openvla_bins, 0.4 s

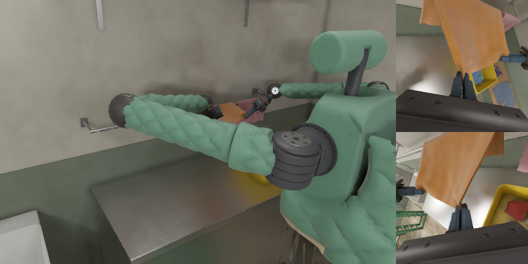R 276 -90 1688, -72 66 23, 35 6 93, 3. L 99 -48 1583, 34 41 84, 91 -36 -19, 4. Base. Camera 948, 3 -92 -40

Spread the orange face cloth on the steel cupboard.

146 117 82 105 133 116 0 147 118 82 106 133 115 0 128 128 128
